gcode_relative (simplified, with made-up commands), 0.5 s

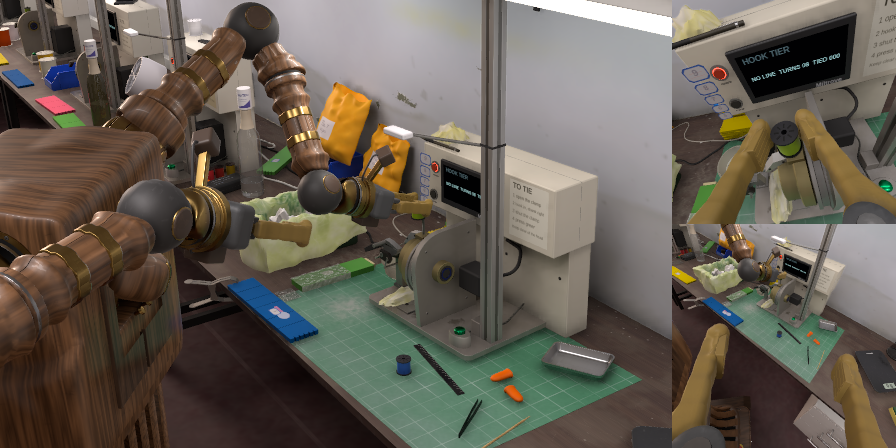R 330 -55 433, 23 88 -41, 95 -29 -9, 100. L 448 497 228, 66 66 -36, 70 -71 0, 24. Camera 636 -1054 881, -19 90 -40, 98 19 -6

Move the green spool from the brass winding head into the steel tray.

T2 G91 G1 X17.9 Y-86.2 Z-30.6 A0.1 B-0.5 C-9.2 S0.0
